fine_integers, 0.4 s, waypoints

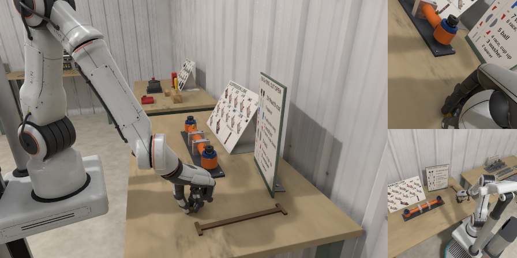R 427 -188 22, -1 0 -100, 95 32 -1, 2, tips 22 54 177, 34 76 179, 9 77 179, -14 57 87, -30 57 79. Base. Camera 201 -772 549, 36 85 -38, 92 -40 -3
42706,-18767,2203,-18249,-25508,48,150,2160,5393,17664,3386,7637,17859,887,7709,17860,-1377,5725,8733,-2989,5652,7875,0,0,0

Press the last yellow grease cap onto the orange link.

42750,-18795,2356,-18247,-25508,46,13,2239,6015,17485,3293,7264,17738,870,7356,17717,-1467,5978,8321,-3028,5802,7618,-9,10,2
